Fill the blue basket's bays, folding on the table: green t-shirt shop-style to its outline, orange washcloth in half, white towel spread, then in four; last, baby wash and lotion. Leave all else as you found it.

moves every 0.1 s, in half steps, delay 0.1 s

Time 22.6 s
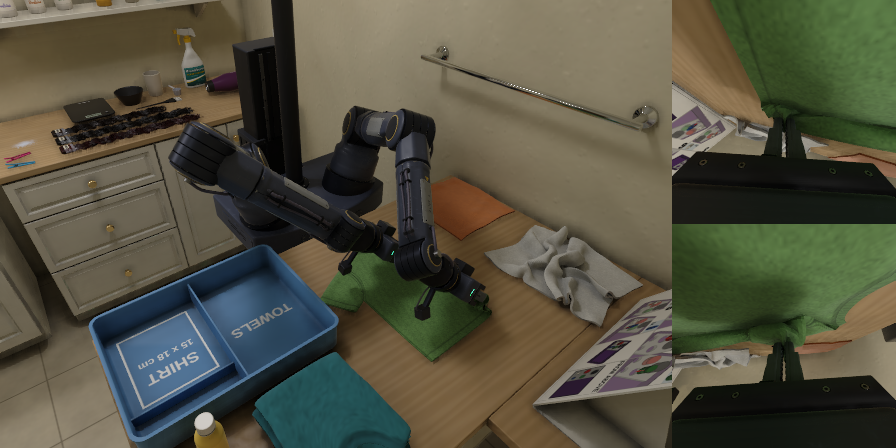C537 R539672454564560547441500581004e439588422 L578675417572566523451524584004e540605476

hold
R500500504
hold
hold
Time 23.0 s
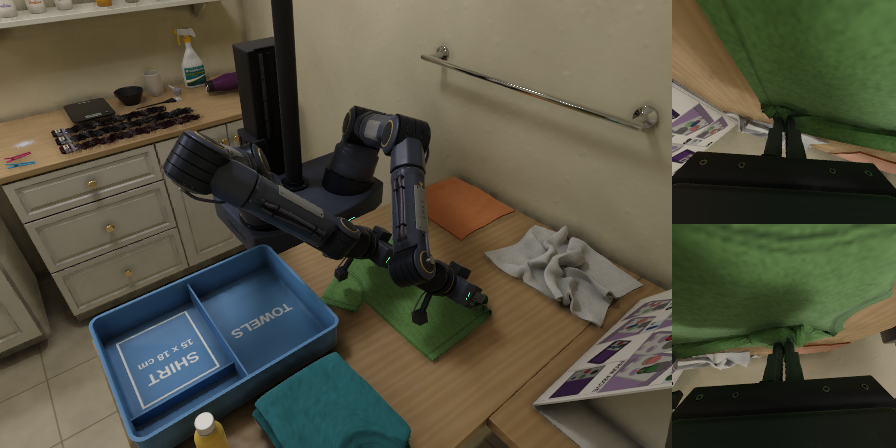C537 R538673453565559548441500581004e438591420 L578675417574562524452524584004e538606474

hold
hold
R500500504 L502498502
hold
L502500504
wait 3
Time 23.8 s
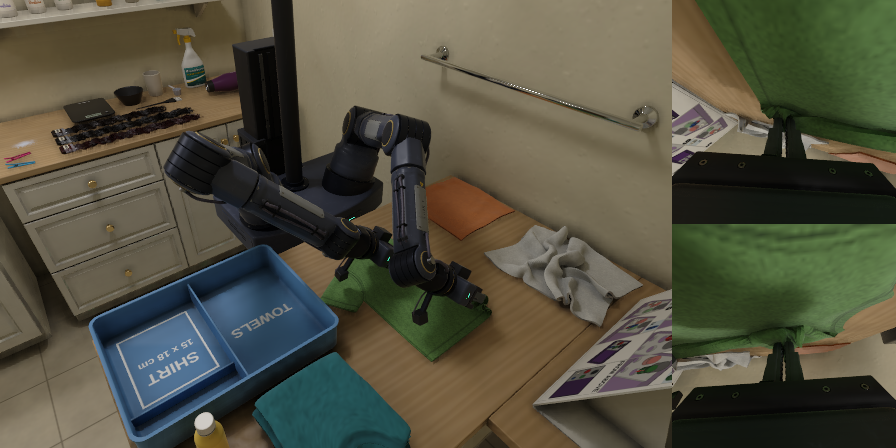C537 R538674453565559548441500581004e438591420 L578675417574562524452524584004e538606475

R500498502500500500514 L500498502500500500511
R500498502500500500511
hold
hold
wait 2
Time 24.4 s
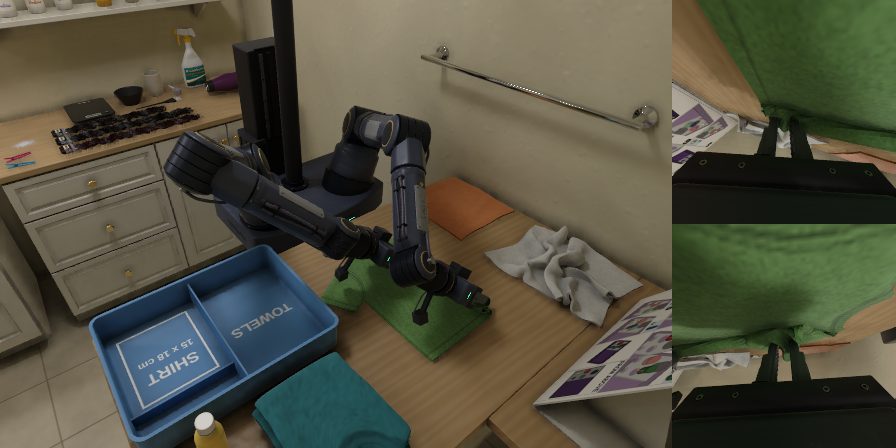C537 R538673453565559548441499581015e438591420 L578675417574562524452524584015e538607474

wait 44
R500498502498500500520 L500498502500500500520
R498498500 L498498500
R492502496500500500500 L496500498
R486506493 L492502496
R479504487 L486502493
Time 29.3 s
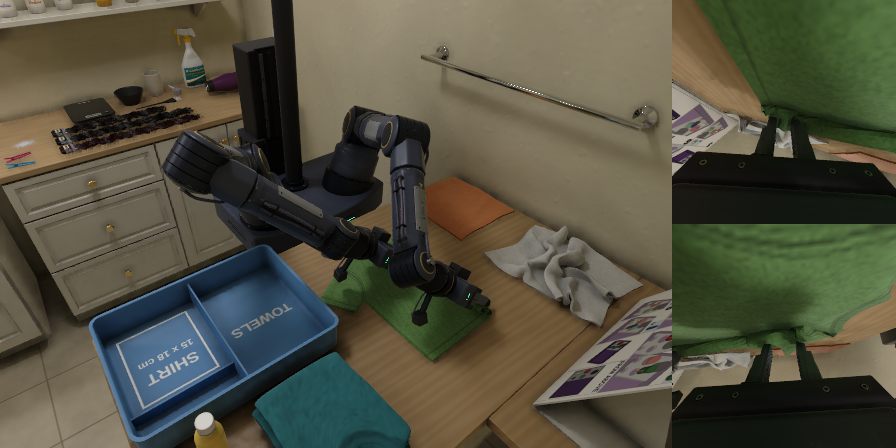C537 R537674452565559548441500581035e437591420 L578676416574562525452524584026e537607474

R473500481 L477498487
R465492476496500504500 L469488480498500506500
R456480472489500515500 L463474474495498518500
R450466467483500523500 L458462472494498528500
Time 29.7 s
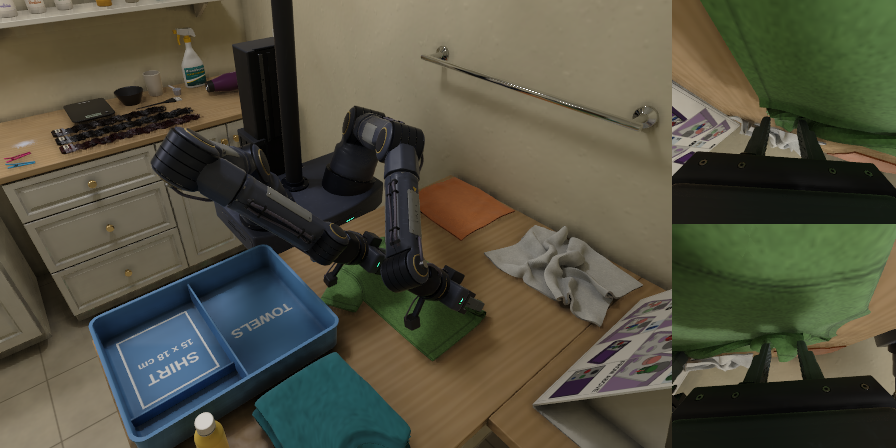C537 R530673448564561547441500581035e433590422 L572674413572565524451523584035e535610473

R448456465481500525500e492420573 L454456470492498534500
R456460468483500521500e491442559 L463462476494500528500
R477480483e498472530 L481480489497500514500
R496494498498500504500e502494506 L496496498498500504500
